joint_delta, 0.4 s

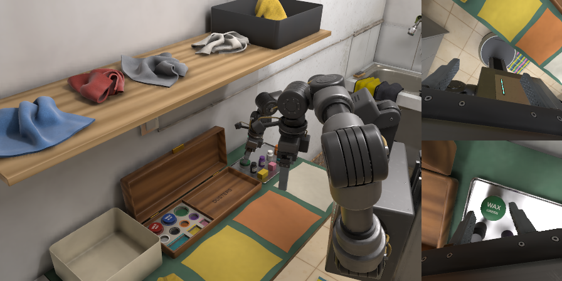R joints 110 64 -120 103 -63 -2 120, 530 -470 57, 26 3 -97, 13 -99 0, 60. L joints 170 25 -105 118 -70 73 -173, 275 156 455, 0 0 -100, 1 -100 0, 110. Torso joints 667. Base. Camera 188 1019 1060, 28 -81 -52, -94 -33 0

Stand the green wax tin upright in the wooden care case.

R465498498488531485484500 B500500500
